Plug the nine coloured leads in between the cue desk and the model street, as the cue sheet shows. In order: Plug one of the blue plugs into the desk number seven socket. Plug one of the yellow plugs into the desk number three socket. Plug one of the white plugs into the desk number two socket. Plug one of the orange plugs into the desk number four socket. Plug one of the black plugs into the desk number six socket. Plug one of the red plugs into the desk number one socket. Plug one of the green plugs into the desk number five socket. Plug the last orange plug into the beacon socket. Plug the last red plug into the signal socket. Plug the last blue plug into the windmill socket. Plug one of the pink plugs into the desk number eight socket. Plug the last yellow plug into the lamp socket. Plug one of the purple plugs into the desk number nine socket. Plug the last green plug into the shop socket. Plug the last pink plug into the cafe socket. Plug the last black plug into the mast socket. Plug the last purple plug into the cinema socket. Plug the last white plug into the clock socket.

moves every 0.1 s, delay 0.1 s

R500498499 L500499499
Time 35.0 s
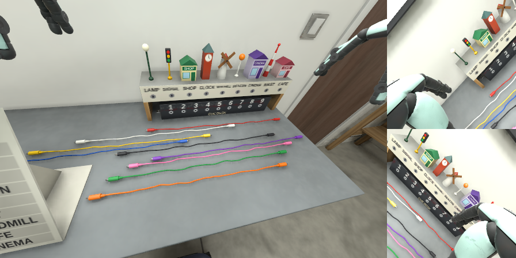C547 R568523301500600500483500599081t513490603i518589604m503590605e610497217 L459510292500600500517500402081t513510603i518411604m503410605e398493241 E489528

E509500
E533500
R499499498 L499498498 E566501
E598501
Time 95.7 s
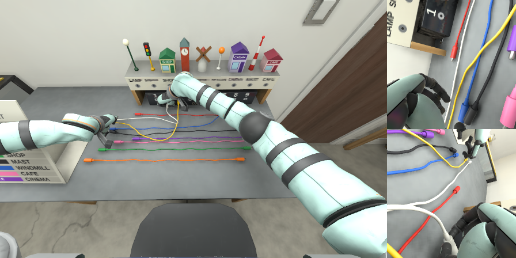C557 R468618361501593536400500501003t515526590i515546592m505538552e544573296 L410617328459591511475500403022t514485591i514436591m505464562e370542259 E500546

hold
R498497500502499501500t501509496
R496496501
R498497502501499500500
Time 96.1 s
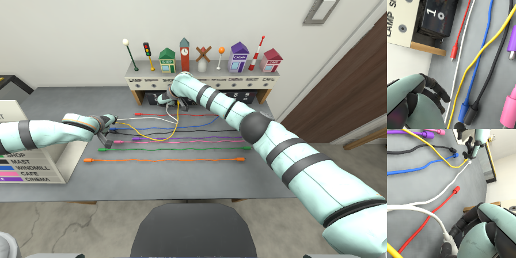C557 R468617361500593537400500500003t515527590i515546592m505538552e544573296 L410617328459591511475500403022t514485591i514436591m505464562e370542259 E500546

R501498503
R501498504
R501498504
R502498502
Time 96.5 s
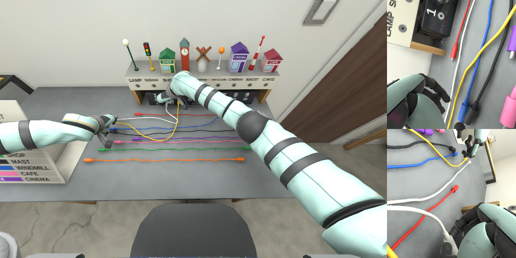C557 R467617363500593537400500499003t515527590i515547592m505538552e541572296 L410617328459591511475500403022t514485591i514436591m505464562e370542259 E500546

R502498501
R502498501t500511495i502490494
R503498501t500512494i502489493
R504499502t501514494i503487492
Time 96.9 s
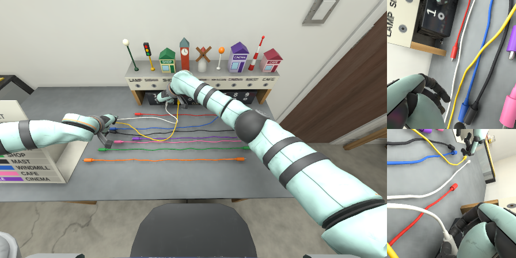C557 R467617364500593538400500499003t516527590i516546592m505538552e540571297 L410617328459591511475500403022t514485591i514436591m505464562e370542259 E500546

R504499502t501516492i502486490
R504499503t501517491i503484489
R505499504t501517491i504483488
R504499504
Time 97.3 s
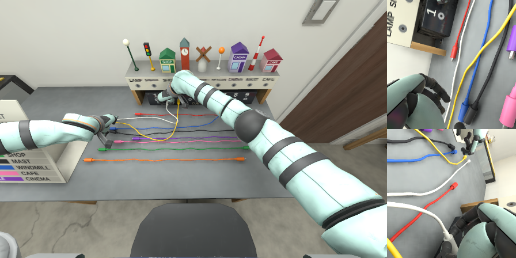C557 R468617365500593538400500499002t516527590i516547592m505538552e540571297 L410617329459591511475500403022t514485591i514436591m505464562e371542259 E500546

R504499505
R504498506
R504498507
hold
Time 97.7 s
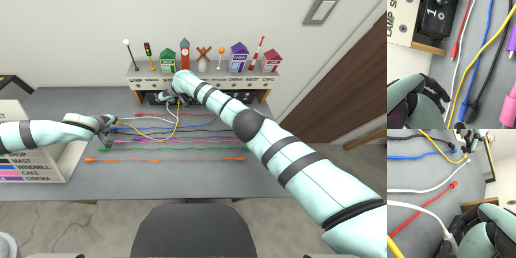C557 R468617367500593538400500499002t517528589i515547592m505538552e538570297 L410617329459591511475500403022t514485591i514436591m505464562e371542260 E500546

hold
hold
R504498500t500512494i503487491 L510495497t499503500i499497500
R504498499t500504499i501495498 L521491495500502500500t498505500i499495500
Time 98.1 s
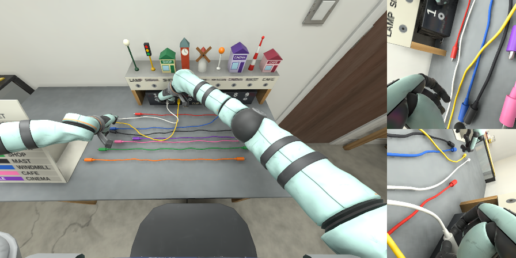C557 R468617367499593538400500499002t517528589i515547592m505538552e537570297 L410617329459591511475500403022t514485591i514436591m505464562e371542260 E500546

R504498498t500499500i500500499 L528491493500510500500t499505500
R504498497t500498500i500501500 L533491491500520500500
R503496497t500498500i500501500 L535492490500525500500e500494501
R502492496t500497500i500501499 L534493490500527500500
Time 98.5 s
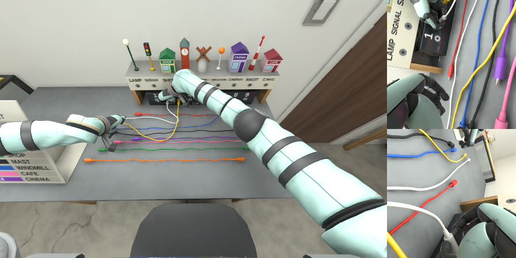C557 R469617366500593538400500499004t517527589i515549592m505538552e539570296 L421614326461591517460500408030t513490591i513432591m505464562e371542260 E500546

R502484494t499494501i499506499m500499502 L535494490500528500500
R504478490t498490501i498514498m500499505 L536495490500528500500
R516480484500502501500t497490502m500498506 L538495490500528499500
R531485479500504501500t498494500i499509500m500499506e549507503 L538496490500528499500
